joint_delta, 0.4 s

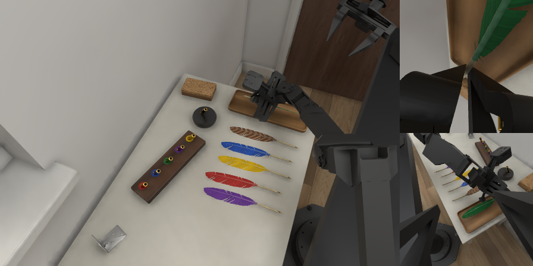R joints 40 -14 132 68 25 85, 310 -150 258, 29 77 -57, 96 -23 17, 66. L joints 58 57 59 -49 32 105, 491 -59 48, 66 -30 -69, -3 90 -43, 4. Camera 291 568 754, 32 -49 -81, -86 -51 -3

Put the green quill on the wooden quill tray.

L502521495462508589496
